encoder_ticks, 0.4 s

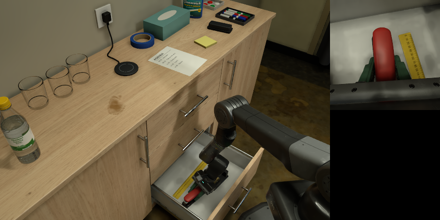R joints 66 112 45 63 35 -159, 330 -402 137, 50 14 -86, 54 -82 19, 36. Torso joints 236. Camera 539 345 1394, -7 -74 -67, -100 10 -1
2801,3321,2561,2764,2447,238,36,236

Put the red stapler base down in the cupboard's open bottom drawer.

2801,3325,2560,2770,2441,229,53,236
